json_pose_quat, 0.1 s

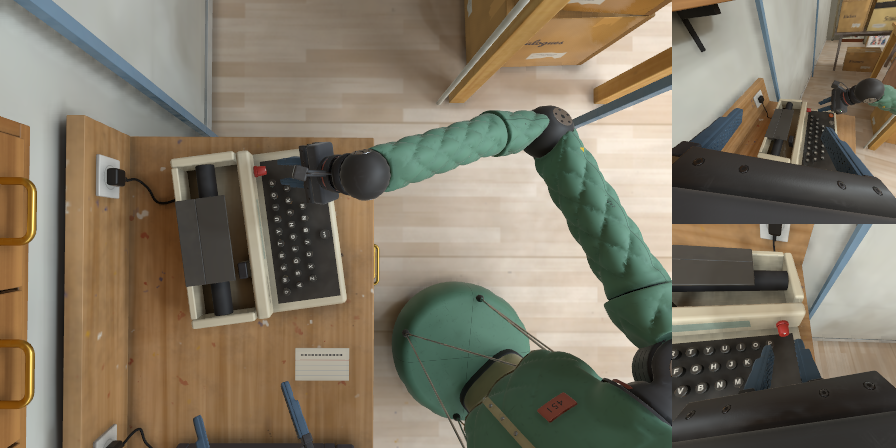R 859 8 126, 60 44 -67, 76 -58 30, 30. L 619 280 428, 86 -32 -41, -46 -83 -32, 110. Camera 707 24 1031, 0 -1 -100, -70 -71 1
{"right": {"position": [0.859, 0.008, 0.126], "rotation": [0.043, -0.791, -0.459, -0.402], "gripper": 0.030}, "left": {"position": [0.619, 0.280, 0.428], "rotation": [0.002, -0.787, 0.293, -0.543], "gripper": 0.110}}

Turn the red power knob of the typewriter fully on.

{"right": {"position": [0.860, 0.009, 0.125], "rotation": [0.042, -0.791, -0.459, -0.402]}, "left": {"rotation": [0.002, -0.786, 0.294, -0.543]}}
